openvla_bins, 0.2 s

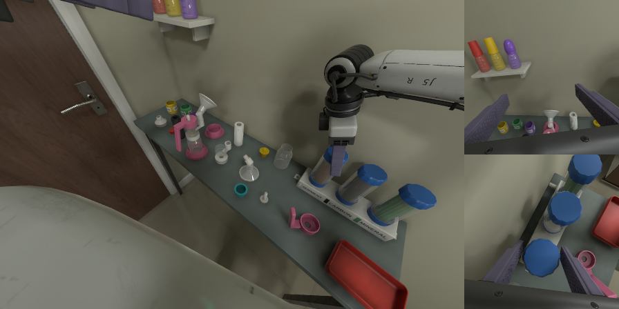R 303 20 455, 31 73 61, -39 69 -61, 71. L -191 -241 245, 43 -45 78, 88 39 -26, 128. Base. Camera 507, 0 -66 -75

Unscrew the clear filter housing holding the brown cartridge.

128 129 128 129 134 136 62 128 128 128 128 128 128 255 128 128 128
